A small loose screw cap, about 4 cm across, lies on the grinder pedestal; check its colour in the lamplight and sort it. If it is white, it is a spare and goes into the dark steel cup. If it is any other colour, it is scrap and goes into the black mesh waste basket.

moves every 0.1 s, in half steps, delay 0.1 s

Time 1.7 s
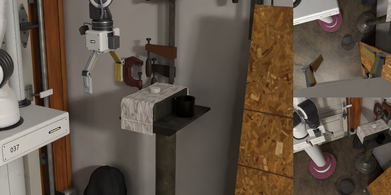C518 R468607610500600500552500585144

hold
R504502514500496500500
R511506537501492498500
R521512570501484496500
R529518598502476494500
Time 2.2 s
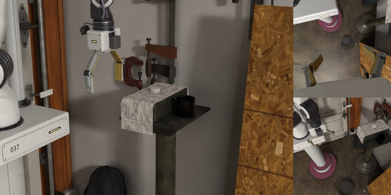C518 R469607613501600500550500587144

R535520617502470494500
R537522624502468494500
R538522628502470494500
R538524628504468495500
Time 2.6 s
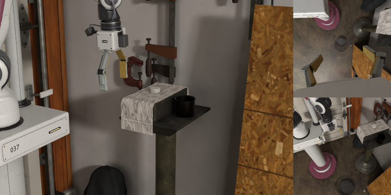C518 R475611633504600500534499594144

R538522628504468493500
R538522628504468493500
R539522629504470493500
R539524629504468495500
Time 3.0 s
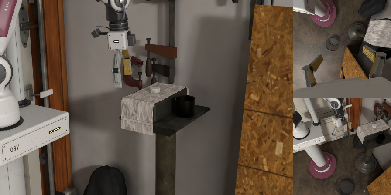C518 R481615656507600502515497599144

R539522629504468495500
R538522628504468493460
R538522628506468494460
R538524628506468494460
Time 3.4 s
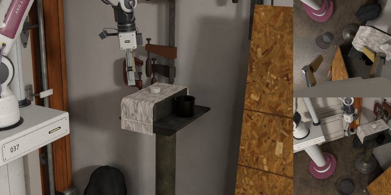C518 R487619679509599505496495600144

R539524629504468493500
R539526629504470493500
R540528627504468493460
R538530626504468493477
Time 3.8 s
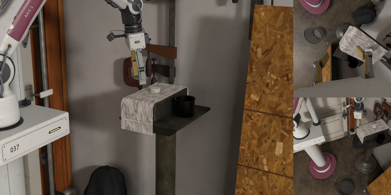C518 R494623702511599509477494597104

R538532626503468492500
R539536625503470492500
R538538616503472492500
R531536603504474493500
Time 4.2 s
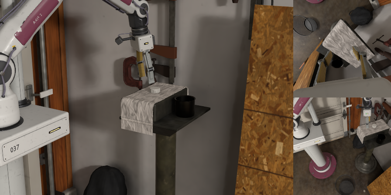C518 R500629724513599512458495591081

R525532582504478493500
R520526561504484495500
R513518536501490496500
R507508517
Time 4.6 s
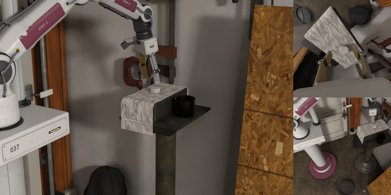C518 R504634739514598515447495585081

hold
hold
R502502501
R506514502
R509530505
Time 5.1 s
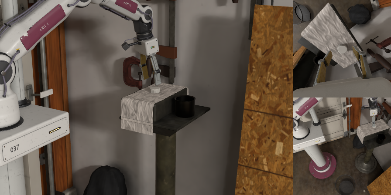C518 R505635740515598515446495584081

R511540506499500502500
R512540508
R510534508
R509524505
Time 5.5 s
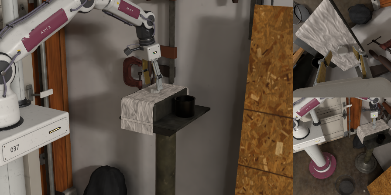C518 R507641741514598515446495584081

R505514504
hold
hold
R500500500500500500460
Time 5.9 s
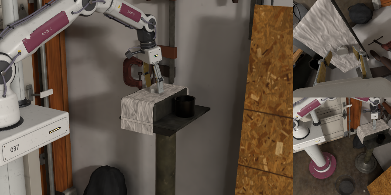C518 R508644742514598515446495584081

R500500500500500500460
R500500500500500500460
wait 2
R500500500500500500460
R500500500500500500460
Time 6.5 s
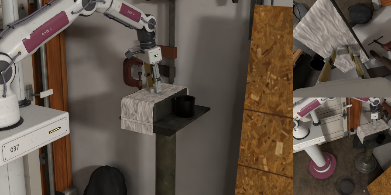C518 R508644742514598515446495584042

R500500500500500500490
R500500500500500500490
R500500500500500500490
R501496498
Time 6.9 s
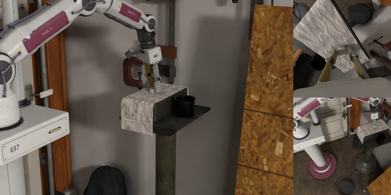C518 R508644742514598515446495584042

R503478497
R511460491501500496500
R533446477504500495500
R557448462504500493500
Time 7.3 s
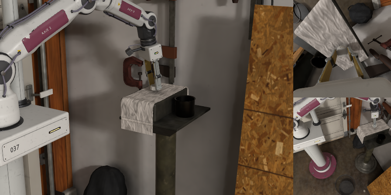C518 R508641741514598515446495584042

R579462446503500492500
R588480438501500492500
R593496434501500492500
R591506435501500492500
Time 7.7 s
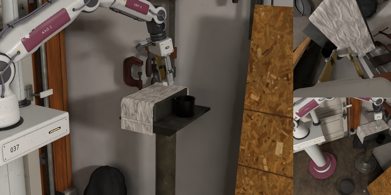C518 R522634732519597517446496584042

R581516445
R566528454497502495500
R544536470
R524534485
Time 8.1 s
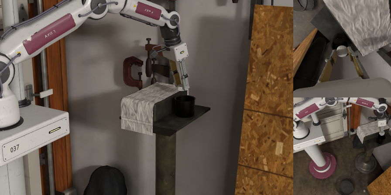C518 R536637722522596517446498584042

R508524494
hold
hold
hold
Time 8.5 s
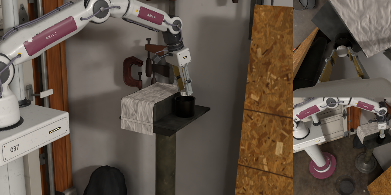C518 R538641721523596516446499584042

R499508502
R498516506
R497524508
R499522508500500500518
hold
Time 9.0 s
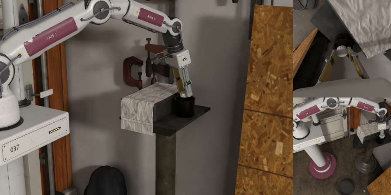C518 R538643722523596516446499584042

R499508502
hold
R500496500
R498476499
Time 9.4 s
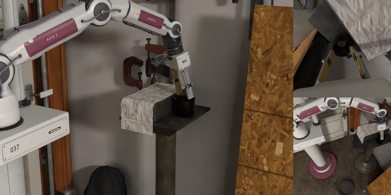C518 R538645722523596516446499584060

R497452497503500499540
R490422492503500499540
R484404486503500497540
R476400484501500496540
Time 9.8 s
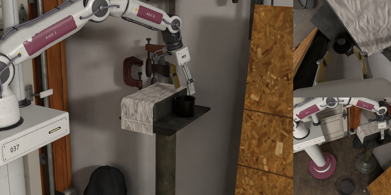C518 R537638722523596517446498584099

R473410480501500496540
R476432484501500498540
R483452488500500500535
R492474493
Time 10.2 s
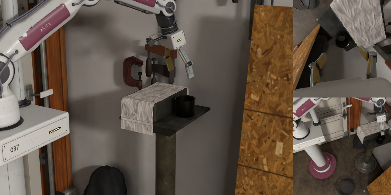C518 R533622719526595518446498584133

hold
R500498500
hold
hold
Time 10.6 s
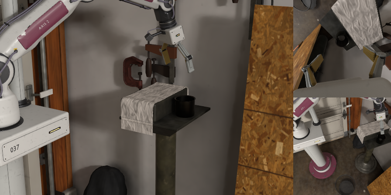C518 R532618718525595518446498584144

hold
hold
hold
hold
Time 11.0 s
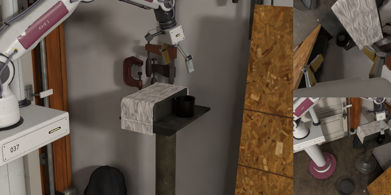C518 R532618718525595518446498584144

hold
hold
hold
hold
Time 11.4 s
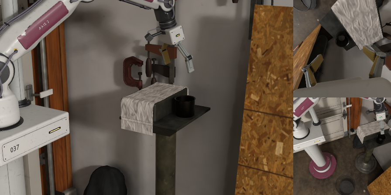C518 R532618718525595518446498584144

done
